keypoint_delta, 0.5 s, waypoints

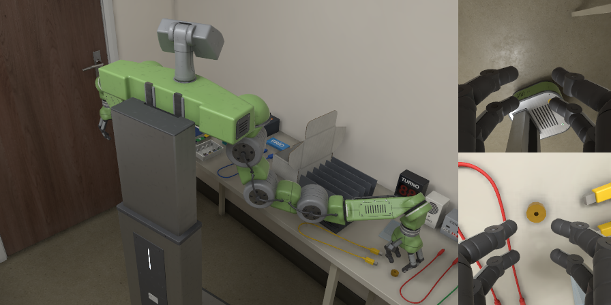R 607 1140 1084, 8 99 6, -59 0 81, 34, tips 18 -25 147, 18 25 147, -18 25 147, -18 -25 146. L -498 1091 1785, 0 100 0, 89 0 46, 33, tips 18 25 147, 18 -25 147, -18 -25 147, -18 25 147. Base. Camera 1198, 1 55 83, 100 -2 0

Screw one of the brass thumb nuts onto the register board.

R499540502498501506500501496t500500500i500500500m500500500r500500500 L500500500504500502496500498t500500500i500500500m500500500r500500500 B500500500
